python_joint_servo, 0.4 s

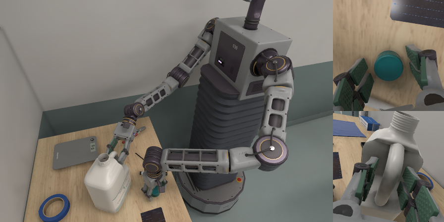R joints 44 -11 -38 55 -130 31 -34, 747 251 185, 54 77 -34, 82 -57 0, 46. L joints 53 51 -67 81 -112 80 142, 608 357 21, -1 0 -100, 91 40 0, 70. Torso joints 505. Camera 727 791 882, -26 -71 -65, -95 33 3
right.servo_j([0.768, -0.199, -0.668, 0.964, -2.264, 0.547, -0.589])
right.gripper.move(0.046)
left.servo_j([0.921, 0.883, -1.173, 1.415, -1.951, 1.394, 2.473])
left.gripper.move(0.070)
torso.move(0.505)

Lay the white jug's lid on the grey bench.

right.servo_j([0.762, -0.194, -0.669, 0.976, -2.269, 0.552, -0.583])
left.servo_j([0.924, 0.884, -1.171, 1.419, -1.950, 1.400, 2.475])
